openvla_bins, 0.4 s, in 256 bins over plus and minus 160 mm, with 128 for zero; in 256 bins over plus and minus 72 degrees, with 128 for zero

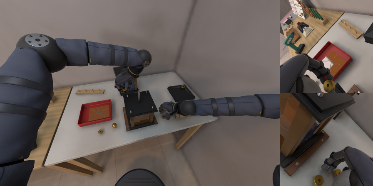R 163 145 634, 0 71 71, -45 -63 63, 37, tips 14 21 125, 23 72 126, 6 73 125, -10 41 65, -21 39 59. L -90 -23 559, 0 71 71, 100 2 -2, 19, tips 15 -28 124, 24 -63 125, 6 -63 125, -10 -41 62, -22 -40 57. Base. Head 0 45. Camera 590, 0 -71 -70

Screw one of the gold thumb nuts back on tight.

128 128 128 128 128 128 97 128 128 128 128 128 128 128 128 128 128 128 128 128 128 128 137 133 121 128 101 102 8 129 125 127 128 129 128 127 131 127 128 127 125 129 127 127 128 128 128 128 128
